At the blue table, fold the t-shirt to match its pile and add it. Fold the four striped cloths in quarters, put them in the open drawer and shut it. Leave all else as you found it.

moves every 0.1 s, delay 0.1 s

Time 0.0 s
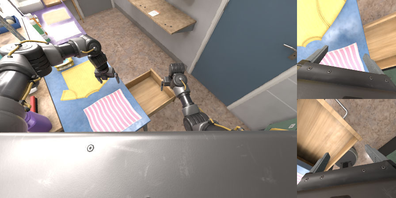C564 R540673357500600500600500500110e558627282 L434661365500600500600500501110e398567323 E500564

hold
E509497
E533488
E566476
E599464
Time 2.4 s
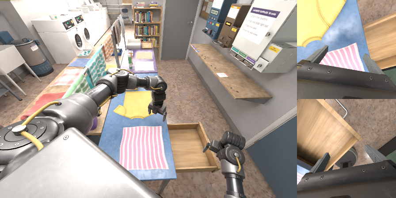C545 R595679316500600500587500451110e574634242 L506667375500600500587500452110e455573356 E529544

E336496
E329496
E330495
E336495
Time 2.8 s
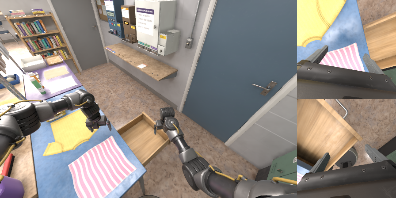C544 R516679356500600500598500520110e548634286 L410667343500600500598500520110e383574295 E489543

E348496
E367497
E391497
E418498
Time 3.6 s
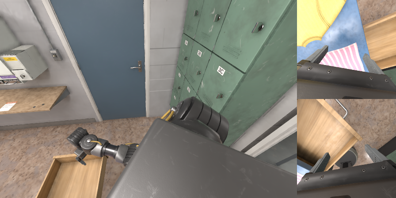C542 R413680321500600500548500588110e487635301 L354668231500600500548500588110e374574180 E438542

hold
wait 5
Re500501496
hold
R500499500501498500500
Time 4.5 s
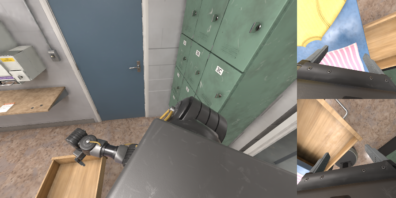C542 R412680321500600500547500588110e486635300 L354668230500600500547500588110e375574179 E438542

R500496501503492501500
R499493503504486502500
R499493503505484502500
R499493503505484502500
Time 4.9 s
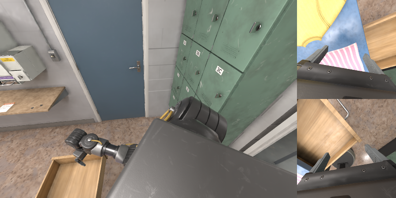C542 R412679321499600503538497593110e487635301 L354668230500600500547500588110e375574179 E438542

R499493502505484502500e504501499
R499492502505484502500e503501498
R499492502505484502500e503501499
R499493503505484502500
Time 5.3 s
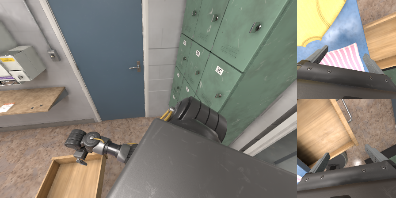C542 R411676322494599510516491598110e489636301 L354668230500600500547500588110e375574179 E438542

R499493503505484502500
R499493503505484502500
R498493502505484502500
R498493502505485502500
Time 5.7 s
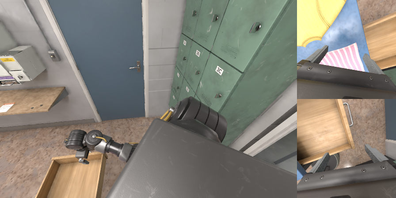C542 R411673323488598515493484598110e491636302 L354668230500600500547500588110e375574179 E438542

R498492502505485502500
R499492502505484502500
R499492502505484502500
R499493502505484502500
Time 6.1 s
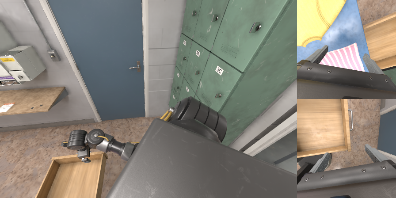C542 R410670324482596519472476593110e493637303 L354668230500600500547500588110e375574179 E438542

R498493502505484502500
R498493501504484502500
R498492501505484502500
R498492501505484502500
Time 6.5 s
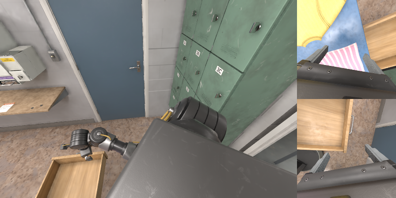C542 R409667325474594521453469582110e494638303 L354668230500600500547500588110e375574179 E438542

R498492502505485502500
R498493501505484502500
R499493501505484503500
R499494501504487502500
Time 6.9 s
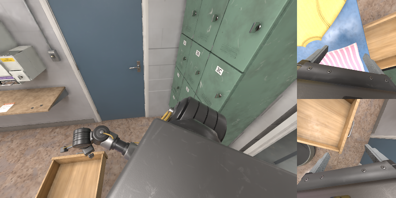C542 R408664325467592521436462567110e496638302 L354668230500600500547500588110e375574179 E438542

R500496501502493501500
hold
hold
R500500500500500500500
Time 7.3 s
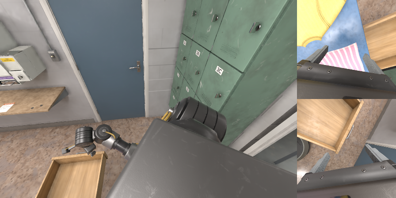C542 R408662326463591520429458557110e496639300 L354668230500600500547500588110e375574179 E438542

R500500500 E509501
E528502
E555504
E583506
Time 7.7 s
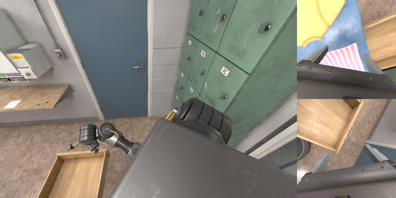C542 R414662331464591522433458562110e501639300 L355668240500600500552500585110e372574188 E442542

E610508
E634510
E652511
E665512
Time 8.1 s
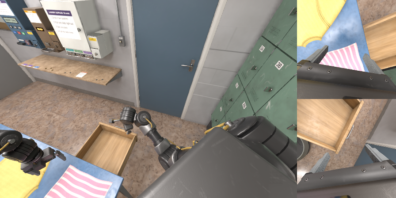C544 R472661360478591536469458586110e534638293 L377667306500600500586500551110e368574252 E469544

E670512
E670512
E662512
E649511
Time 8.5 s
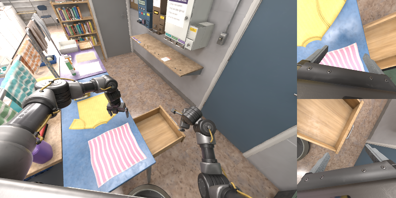C547 R568660347508591541535458584110e569637255 L461666371500600500598500480110e418572336 E511547

E631509
E607508
E578506
E548503
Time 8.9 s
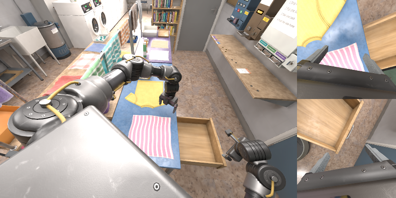C550 R620659294529591531574458553110e572636216 L542665371500600500573500432110e487572365 E543550

hold
hold
hold
hold
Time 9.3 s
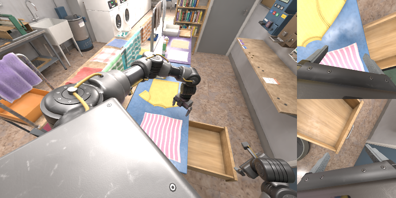C550 R627659280532591527580458544110e570636208 L559665365500600500564500423110e504571365 E550550

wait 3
B500500497
B500500489
B500500479
B500500470
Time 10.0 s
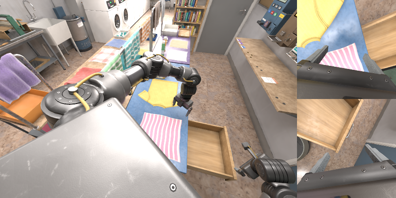C550 R627659279532591527580458544110e570636208 L559665365500600500564500423110e503571365 E550550

L502499498 B500500462
R501500498 B500500453
B500500446
B500500440
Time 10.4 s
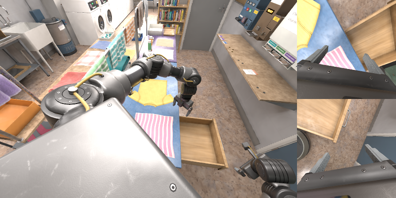C550 R627659279532591527580458544110e570636209 L559665365500600500564500423110e501571365 E550550

B500500434
R500500499 L501500499 B500500429
B500500425
R501500499 B500500421
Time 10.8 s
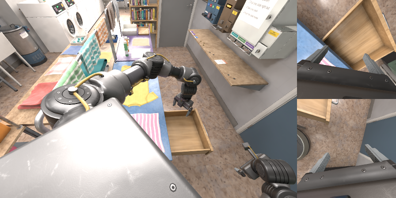C550 R627659279532591527580459544110e570636210 L559665365500600500564500423110e500571365 E550550

B500500419
B500500418
B500500417
B500500419
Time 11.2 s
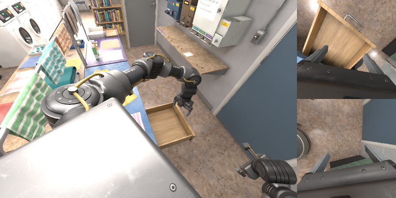C550 R627659279532591527580459544110e570636210 L559665365500600500564500423110e500571365 E550550

B500500422
B500500424
B500500429
B500500434
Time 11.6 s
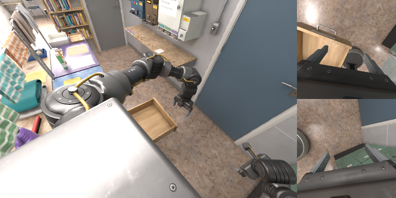C550 R627659279532591527580459544110e570636210 L559665365500600500564500423110e500572365 E550550

B500500438
B500500446
R499500500 B500500454
L499500501 B500500462
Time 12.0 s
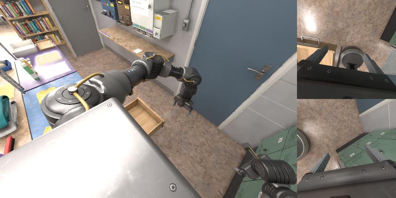C550 R627659279532591527580459544110e570636209 L559665365500600500564500423110e501572366 E550550

R499499501 L498500501 B500500470
R499499501 B500500479
B500500487
R499500501 L499500501
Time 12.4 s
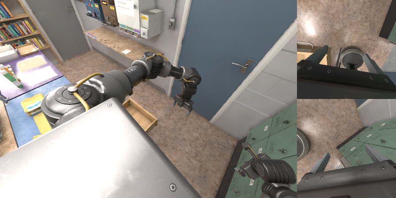C550 R627659279532591527580458544110e570636208 L559665365500600500564500423110e503572366 E550550

B502500500
B504500501
L500500500 B506500501
B507500501
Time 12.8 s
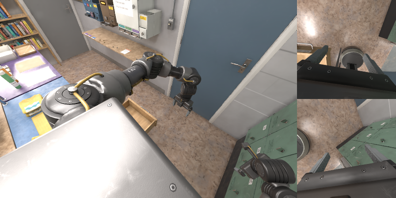C550 R627659280532591527580458544110e570636208 L559665365500600500564500423110e504572365 E550550

B509500500
R500500500 B510500500
B510500500
B509500500
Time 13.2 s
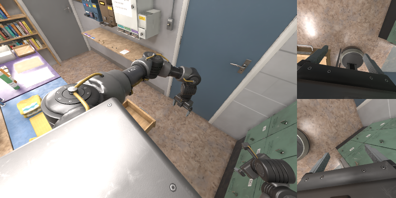C550 R627659280532591527580458544110e569636207 L559665365500600500564500423110e503571365 E550550

B508500500
B506500500
B504500500
hold
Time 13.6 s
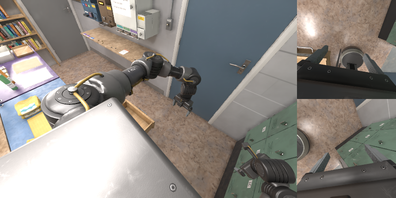C550 R627659279532591527580459544110e570636207 L559665365500600500564500423110e503571365 E550550

hold
hold
hold
hold
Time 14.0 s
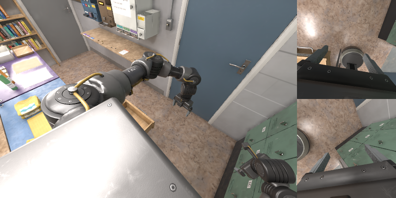C550 R627659280532591527580458544110e570636208 L559665365500600500564500423110e504571366 E550550

hold
hold
hold
hold
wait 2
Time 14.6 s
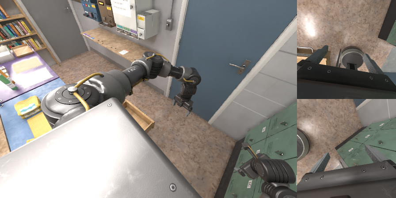C550 R627659280532591527580458544110e570636208 L559665365500600500564500423110e504571365 E550550

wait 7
R489500511
R478500522
R473499529
R473499529
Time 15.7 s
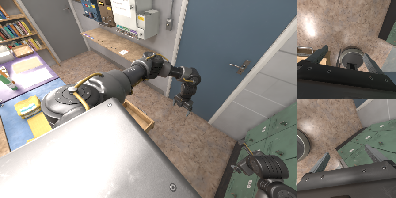C550 R622659284532591527580458544110e571635208 L559665365500600500564500423110e504571366 E550550

R473500529
R473500528
R473500528
R473500528
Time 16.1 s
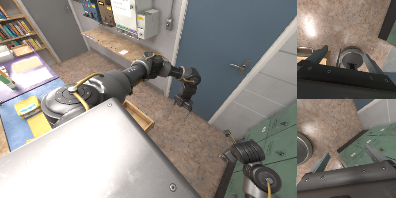C550 R611659296533591527580458544110e575633212 L559665365500600500564500423110e504571365 E550550

R473500528
R475499527
R483499517
R494499506
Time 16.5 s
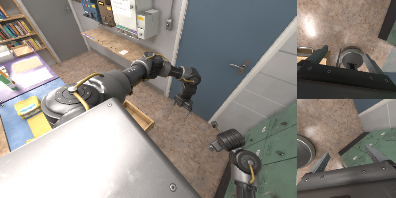C550 R601659307533591527580458544110e576629220 L559665365500600500564500423110e504571365 E550550

hold
hold
hold
B500500499
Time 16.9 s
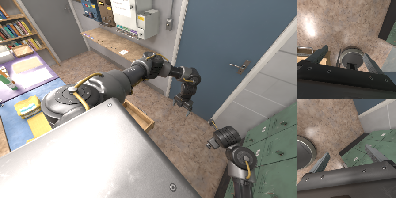C550 R599659309532591527580458544110e576629221 L559665365500600500564500423110e504571366 E550550

B500500496
B500500495
hold
hold
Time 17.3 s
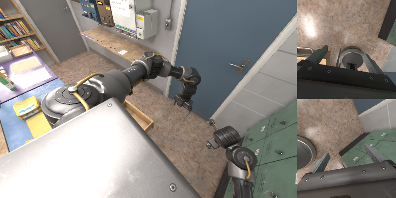C550 R599659309532591527580458544110e576629221 L559665365500600500564500423110e504571365 E550550

R500500500
hold
hold
hold
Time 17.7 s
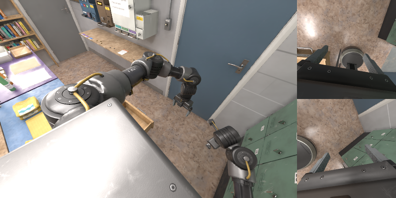C550 R599659309532591527580458544110e576629221 L559665365500600500564500423110e504571365 E550550

hold
hold
hold
hold
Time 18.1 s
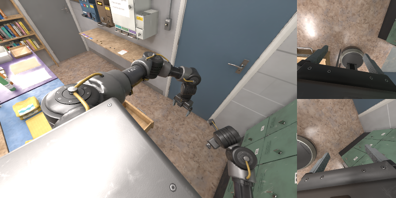C550 R599659309532591527580458544110e576629221 L559665365500600500564500423110e504571366 E550550

hold
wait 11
B496500500
B484500500
B472500500
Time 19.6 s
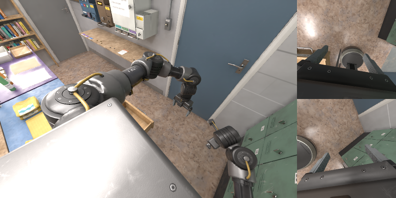C550 R599659309532591527580459544110e576629221 L559665365500600500564500423110e503571365 E550550

B468500501
B476500501
hold
B499500498
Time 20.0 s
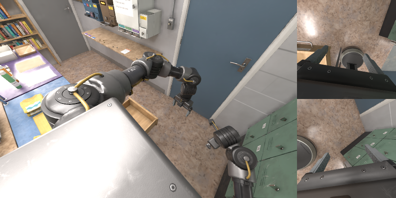C550 R600658309533590528580458544110e578629223 L560664366500600500564500423110e506572367 E550550

B501500496
B501500494
B501500492
B500500491
